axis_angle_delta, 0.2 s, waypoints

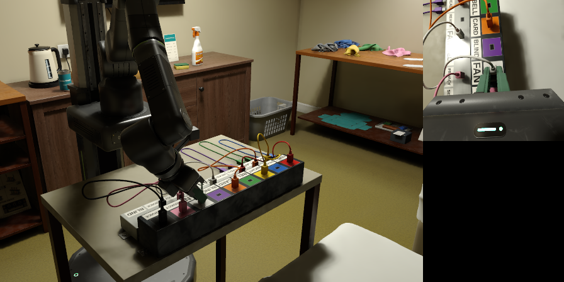R 617 -118 92, -1 61 -79, 100 1 0, 12. Base. Camera 1253 -632 566, -70 61 -38, 66 75 0

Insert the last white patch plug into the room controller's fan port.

position: 0.0 0.1 0.1; rotation: 0.86 -0.51 0.00 0.1; gripper: 2.8
base: 0.0 0.0 0.0
